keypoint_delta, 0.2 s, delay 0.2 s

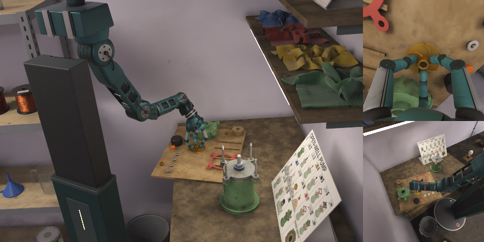R -9 1003 1616, 0 100 0, -91 0 42, 36, tips 0 -26 153, 23 13 153, -23 13 152. Base. Camera 1041, -4 47 88, 100 8 0

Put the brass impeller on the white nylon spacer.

R500501500493501503507501496t500506500i495497500m504498501 B500500500
